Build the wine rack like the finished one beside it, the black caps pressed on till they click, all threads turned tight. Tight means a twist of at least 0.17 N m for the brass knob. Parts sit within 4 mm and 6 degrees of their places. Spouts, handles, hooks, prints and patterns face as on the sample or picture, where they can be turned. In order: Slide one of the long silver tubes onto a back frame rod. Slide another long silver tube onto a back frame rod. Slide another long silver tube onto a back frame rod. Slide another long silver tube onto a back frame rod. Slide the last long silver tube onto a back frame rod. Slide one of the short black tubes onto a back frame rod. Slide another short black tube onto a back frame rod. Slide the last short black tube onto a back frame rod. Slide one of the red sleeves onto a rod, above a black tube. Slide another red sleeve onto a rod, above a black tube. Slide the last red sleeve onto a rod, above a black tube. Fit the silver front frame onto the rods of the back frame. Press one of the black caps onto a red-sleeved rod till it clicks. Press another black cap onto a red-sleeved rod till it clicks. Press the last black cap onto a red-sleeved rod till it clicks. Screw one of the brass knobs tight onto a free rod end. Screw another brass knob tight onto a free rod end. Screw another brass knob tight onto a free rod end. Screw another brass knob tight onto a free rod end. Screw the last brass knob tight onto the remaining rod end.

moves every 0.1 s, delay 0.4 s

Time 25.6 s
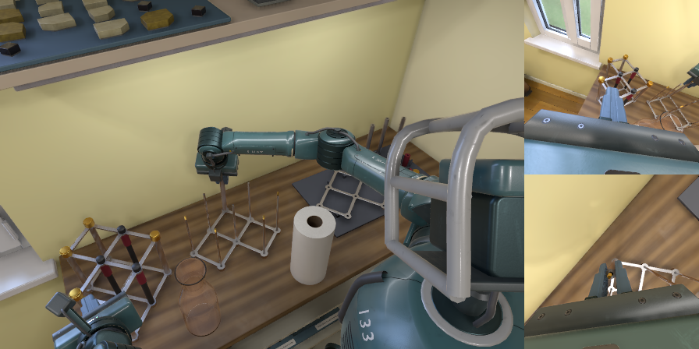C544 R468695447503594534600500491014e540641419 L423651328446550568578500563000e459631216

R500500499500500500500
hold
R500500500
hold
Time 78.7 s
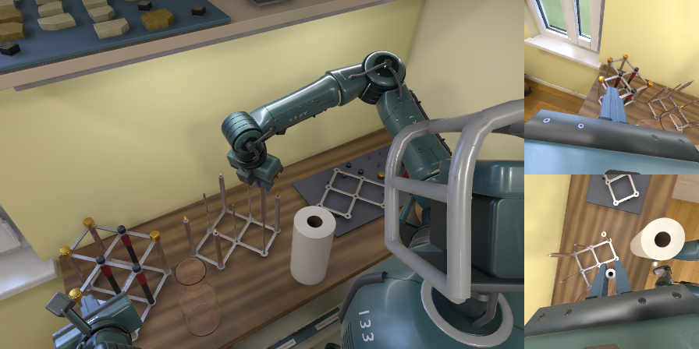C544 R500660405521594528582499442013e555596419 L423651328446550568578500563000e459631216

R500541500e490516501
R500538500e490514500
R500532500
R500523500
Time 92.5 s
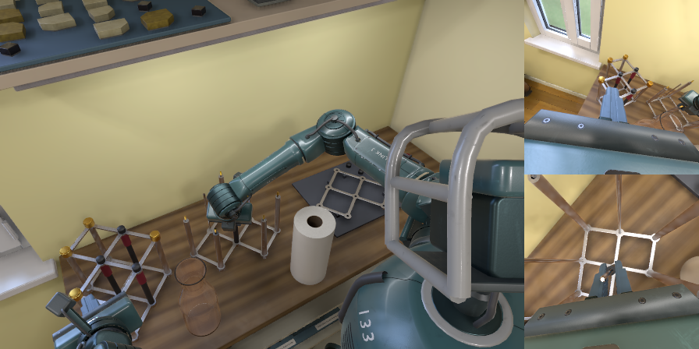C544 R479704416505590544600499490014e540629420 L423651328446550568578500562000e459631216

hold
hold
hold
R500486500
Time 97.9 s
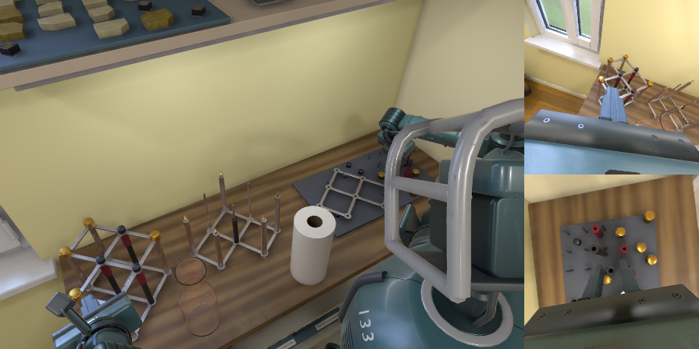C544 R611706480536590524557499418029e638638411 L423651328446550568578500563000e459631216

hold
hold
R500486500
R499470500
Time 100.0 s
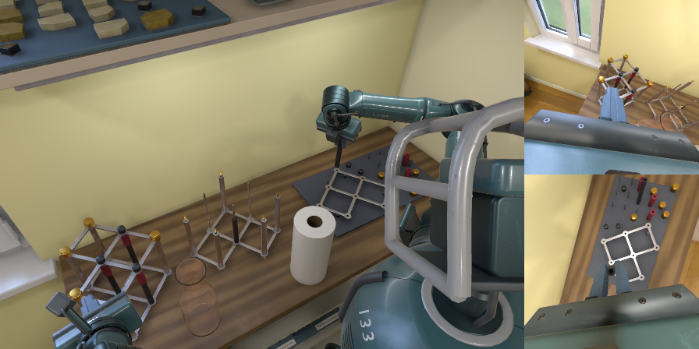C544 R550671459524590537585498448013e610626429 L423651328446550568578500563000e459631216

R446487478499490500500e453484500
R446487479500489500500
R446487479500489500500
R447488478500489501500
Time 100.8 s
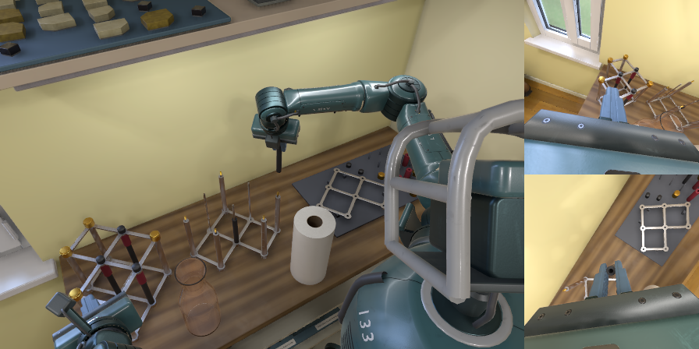C544 R505660443511590542597499476013e572613430 L423651328446550568578500563000e459631216

R445498478500489501500
R445500477501489500500e457497472
R447501478501489500500
R460506484500492501500
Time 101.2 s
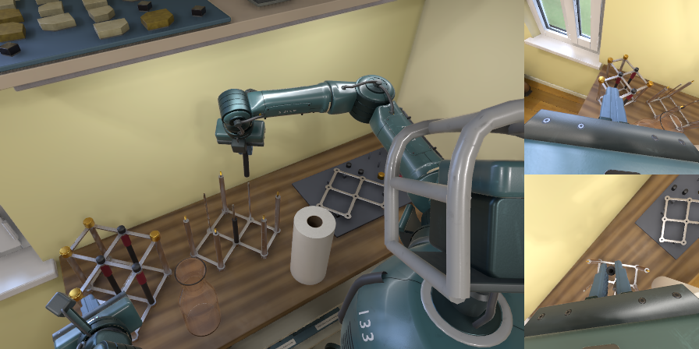C544 R482657435505590543600499492013e552611424 L423651328446550568578500563000e459631216

R476511491500495501500
R490509498
hold
hold
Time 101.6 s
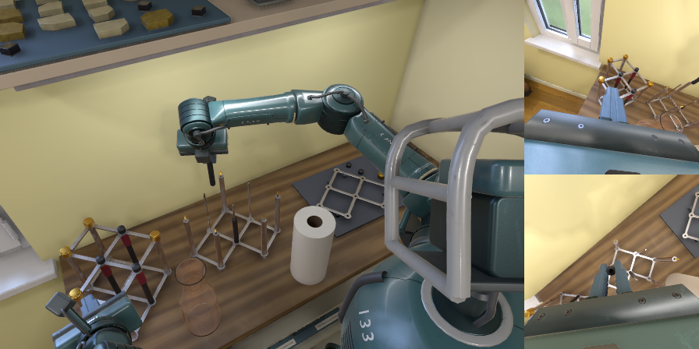C544 R461658427499590543600498506013e535611413 L423651327446550568578500563000e459631216

hold
R500500500
hold
R500502500502500500500
R500504501504500500500
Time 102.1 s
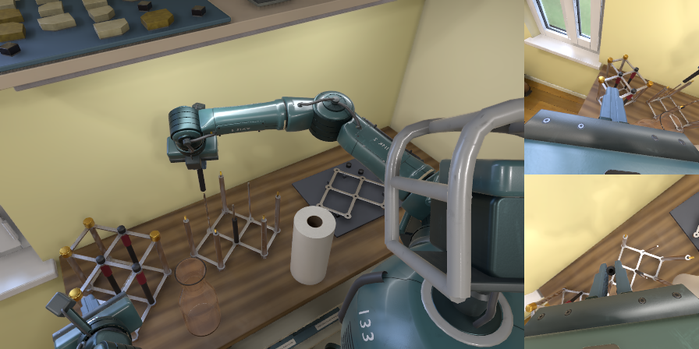C544 R458660426497590543600499508013e533612411 L423651328446550568578500562000e459631216

R500506501504500500500
R500507500
R500510500
R500512500
R500508500
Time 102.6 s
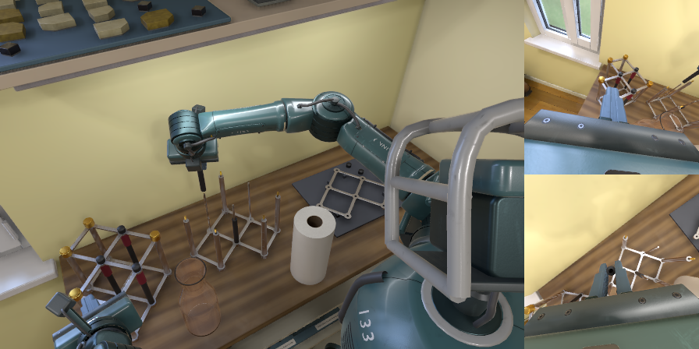C544 R458661426497588547600499508013e533613411 L423651328446550568578500563000e459631216

hold
hold
hold
R500502501
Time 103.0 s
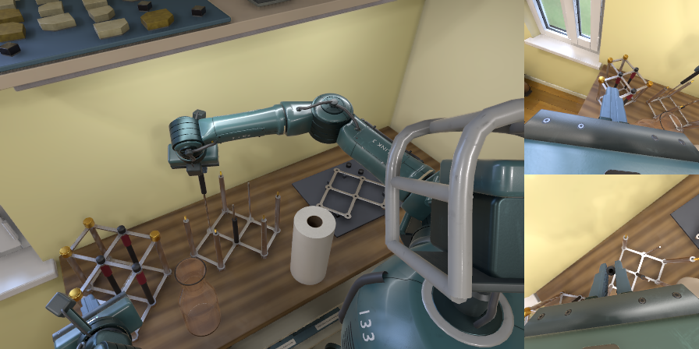C544 R458664426497588548600499508013e533614412 L423651327446550568578500563000e459631216

R500497501
R500492501499500500500
R500489500
R500492499
hold
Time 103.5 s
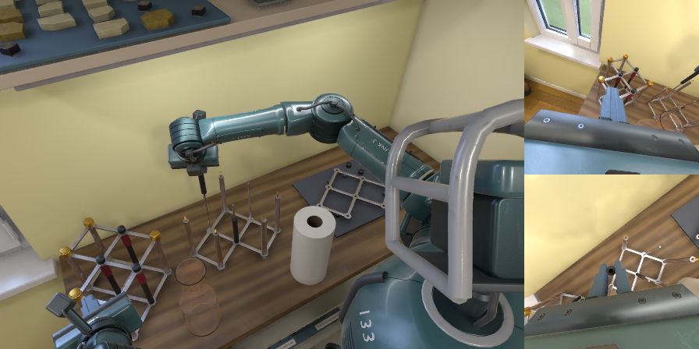C544 R458664426497588547600499508013e533614412 L423651328446550568578500563000e459631216

R500500500
hold
hold
hold
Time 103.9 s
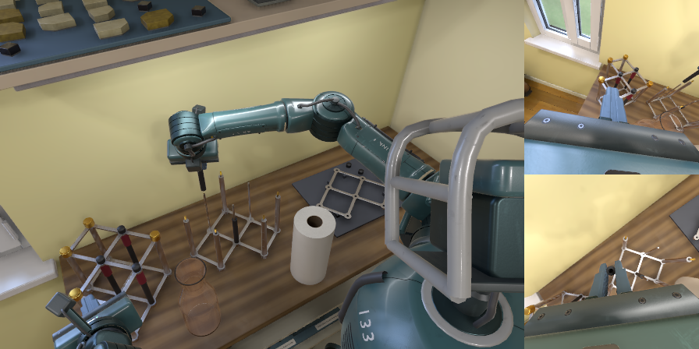C544 R458660426497588547600499508013e533612411 L423651327446550568578500563000e459631216

R500502501
R501503502
R501504502
R500505500
R500509500
R500512500
R500509500
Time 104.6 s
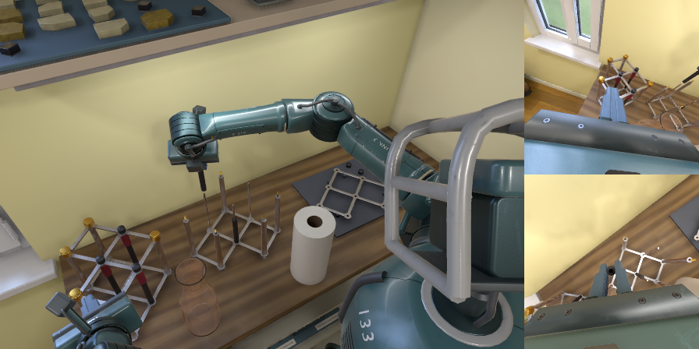C544 R458662427497588547600499508013e534613412 L423651328446550568578500562000e459631216

hold
hold
R500502501
R500497501
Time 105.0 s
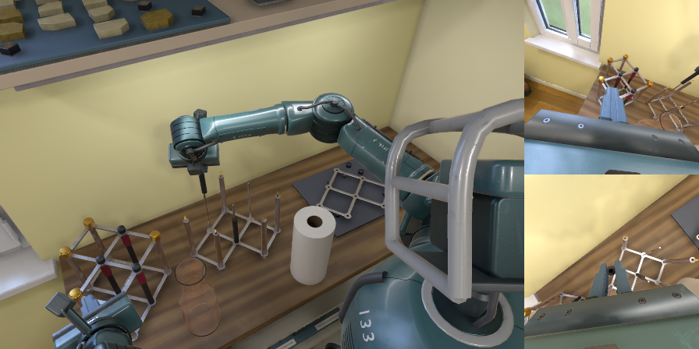C544 R458664427497588548600499508013e534614412 L423651327446550568578500562000e459631216

R500492501
R500488500
hold
hold
R500500500
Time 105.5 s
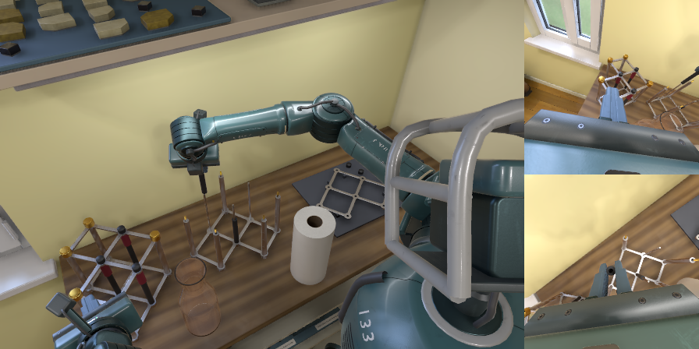C544 R458663427497588547600499508013e534613412 L423651328446550568578500563000e459631216

hold
hold
R500500497498500500500
R500501495496500500500
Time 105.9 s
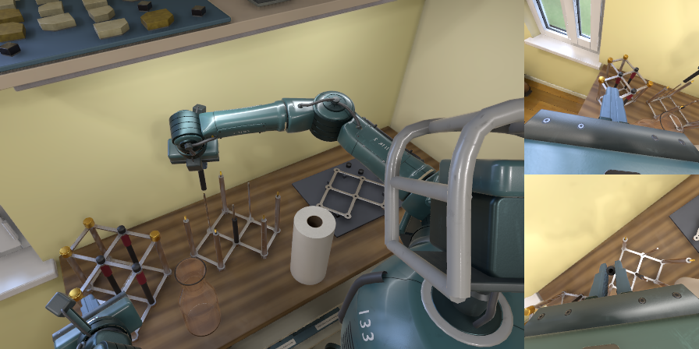C544 R458660427497588547600499508013e534612412 L423651328446550568578500563000e459631216

R500504497
R500508499498500500500
R500511500
R500512500
R500509500
hold
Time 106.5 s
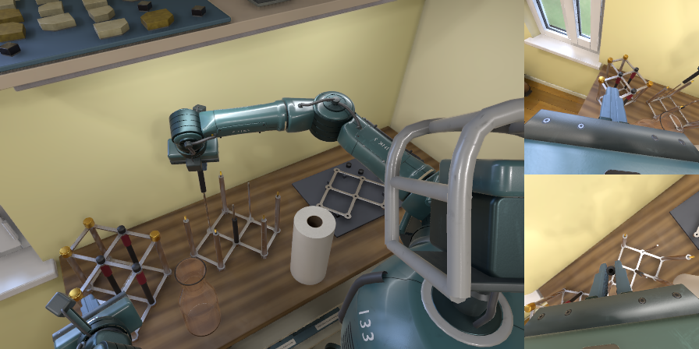C544 R458661425497590544600499508013e534613412 L423651328446550568578500563000e459631216

hold
R500501501
R500496501
R500491501
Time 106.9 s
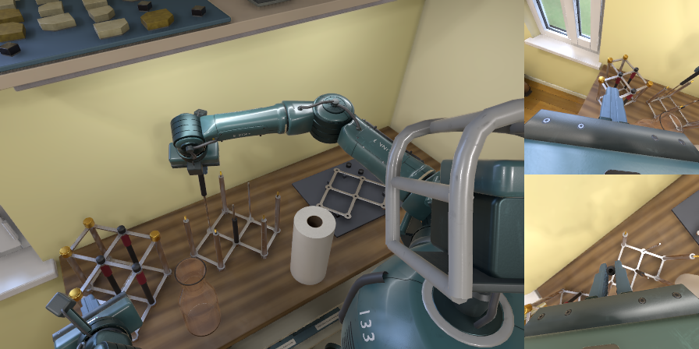C544 R458664425497590544600500508013e534614412 L423651327446550568578500563000e459631216

R500489500
R500492499
hold
hold
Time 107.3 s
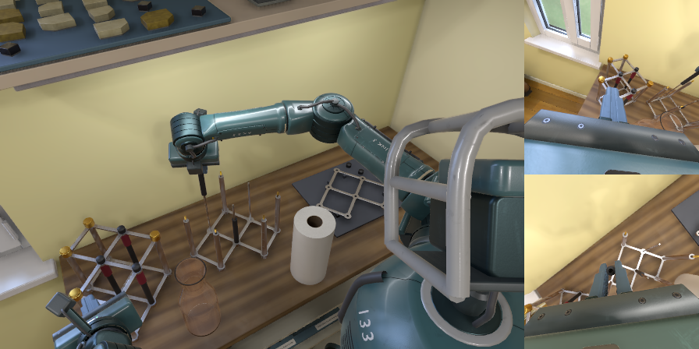C544 R458662426497590543600499508013e534614412 L423651328446550568578500563000e459631216

hold
R498501501501500500500
R497502502
R498505502
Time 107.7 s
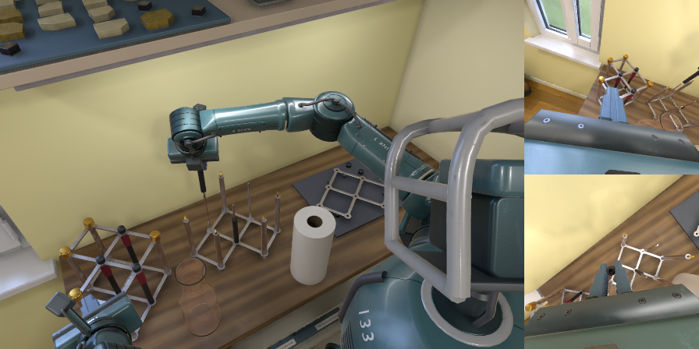C544 R458660425497590543600500508013e534613412 L423651328446550568578500563000e459631216

R499507501
R500510501
R500512500
R500509500
hold
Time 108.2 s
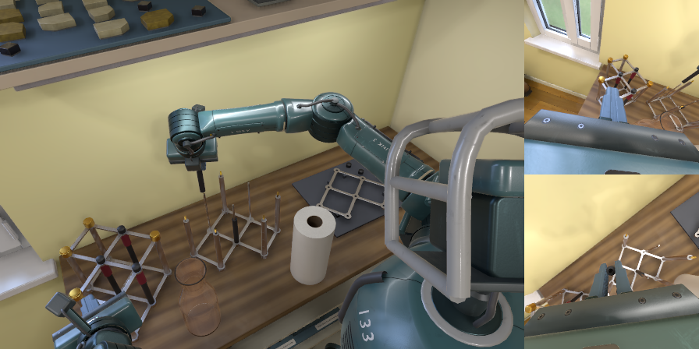C544 R458662426497590544600499508013e533614411 L423651328446550568578500563000e459631216

hold
R500501500
R500496500
R500491500
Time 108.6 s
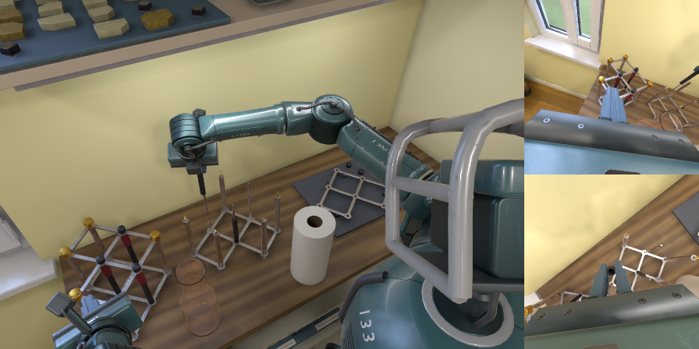C544 R458664426497589545600500508013e533615412 L423651327446550568578500562000e459631216

R500488500
hold
R500497500
hold
hold
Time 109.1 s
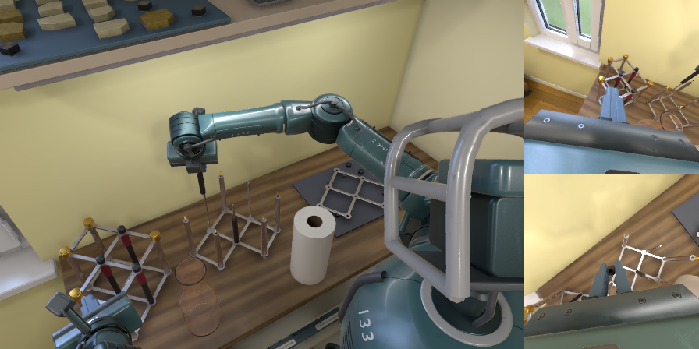C544 R458662426497590544600499508013e533613411 L423651328446550568578500563000e459631216

R500501499503500500500
R500503499504500500500
R500505499503500500500
R501506500
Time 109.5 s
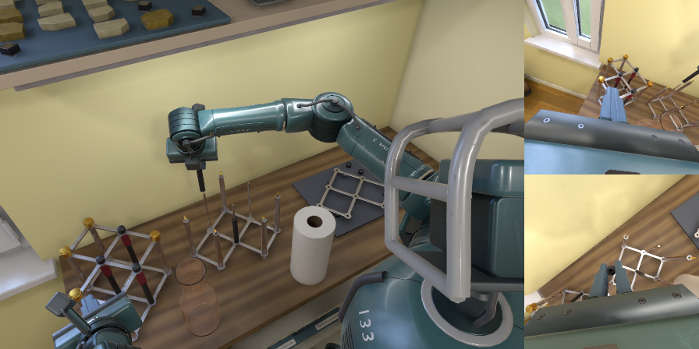C544 R458660426497590544600499508013e533613411 L423651328446550568578500563000e459631216

R500509500
R500511500
R500509500
hold
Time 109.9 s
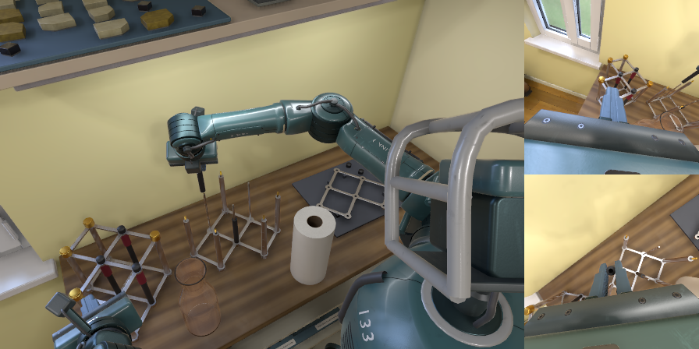C544 R458662426497588548600499508013e533613411 L423651328446550568578500563000e459631216

hold
R500501500
R500496500
R500491500
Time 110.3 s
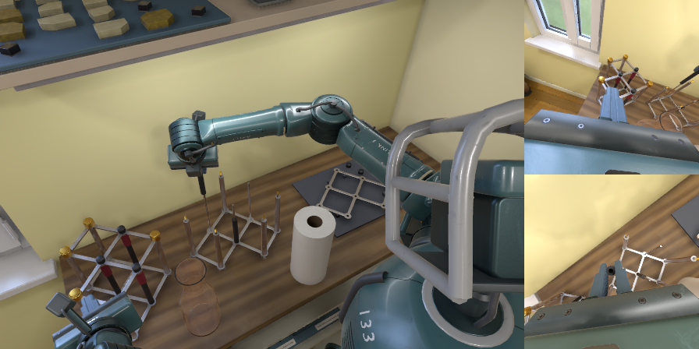C544 R458664426497587548600499508013e533614411 L423651327446550568578500562000e459631216

R500488500
R500492500
hold
hold
R500504502498500500500
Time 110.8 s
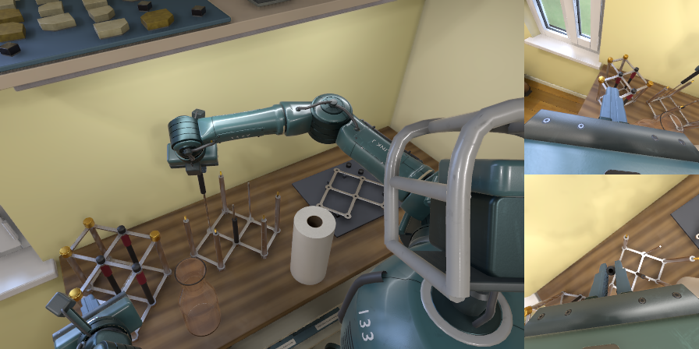C544 R458662426497588547600499508013e533613411 L423651328446550568578500563000e459631216

R500508503497500500500
R500512503497500500500
R500512501
R500509500
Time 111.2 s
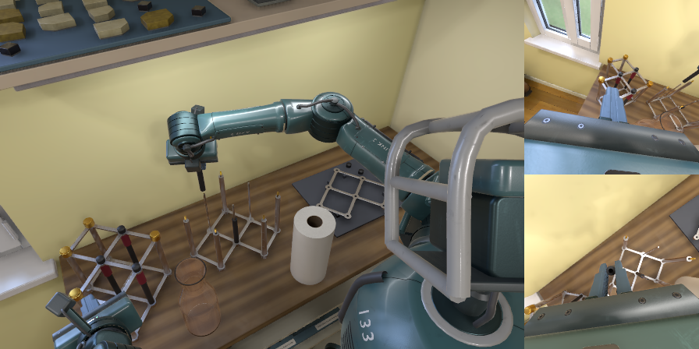C544 R458661426497588547600499508013e533613411 L423651327446550568578500563000e459631216

hold
hold
R500501500
R500495500
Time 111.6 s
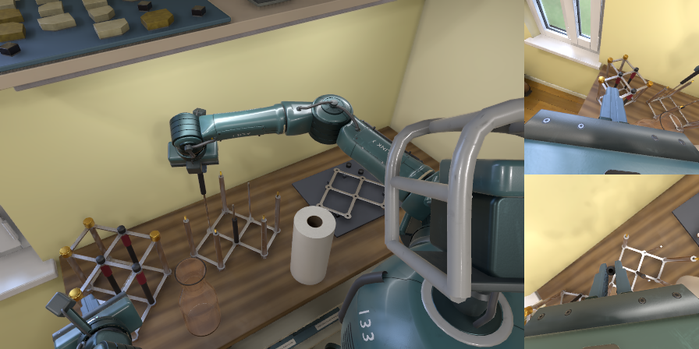C544 R458664427497589545600500508013e533615412 L423651327446550568578500563000e459631216

R500491500
R500488500
hold
R500497500
hold
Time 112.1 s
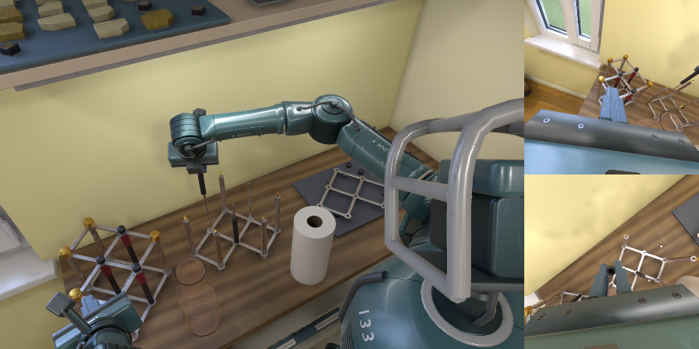C544 R458663427497590544600499508013e533614412 L423651328446550568578500563000e459631216

hold
R502501498
R503502498501500500500
R502504499
R501506500
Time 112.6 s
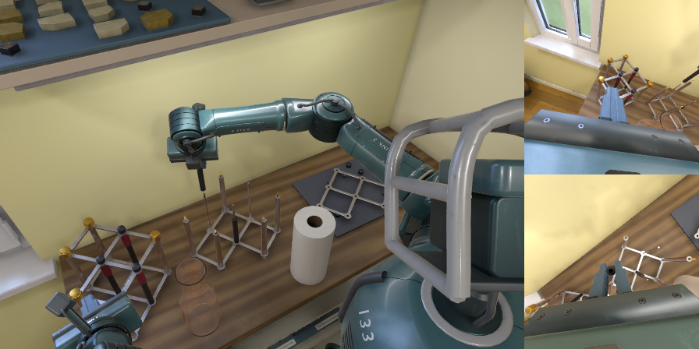C544 R458660427497590544600499508013e533613412 L423651328446550568578500563000e459631216

R500510500
R500512500
R500509500
hold
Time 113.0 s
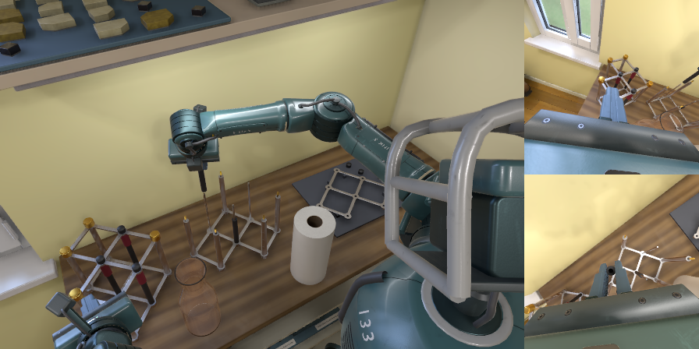C544 R458661426497589545600499508013e534614412 L423651328446550568578500563000e459631216

hold
hold
R500508500
R500518500
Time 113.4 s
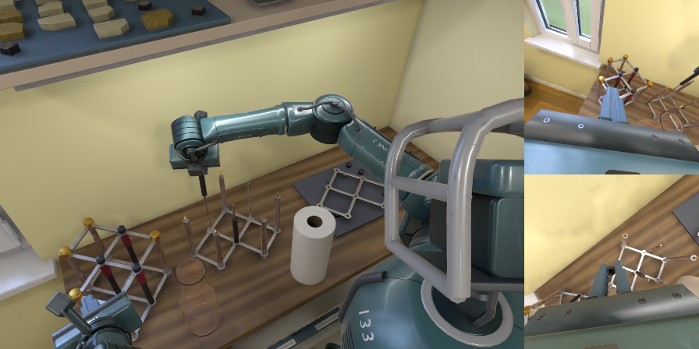C544 R458665426497589545600500508013e534615413 L423651328446550568578500563000e459631216

R500530500
R500538500e498515501
R500542500e497516500
R500542500
R499542500
